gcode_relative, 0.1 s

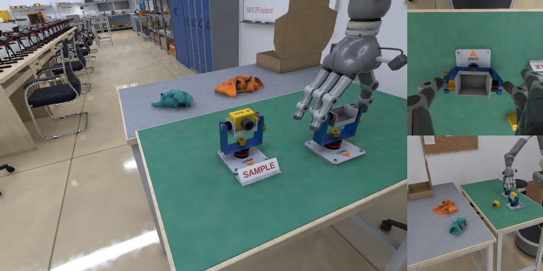R 481 28 117, 0 1 -100, -15 99 1, 123, tips 0 -78 177, 30 98 175, 0 69 179, -30 97 176. Camera 29 431 384, 85 -10 -52, -16 -98 -8

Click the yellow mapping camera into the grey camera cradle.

G91 G1 X-0.1 Y-0.4 Z0.9 A0.0 B0.0 C0.0 S135.6
M100 (thumb) 0.0 1.3 -0.7
M100 (index) 0.0 2.3 -1.7
M100 (ring) 0.0 4.2 -3.2
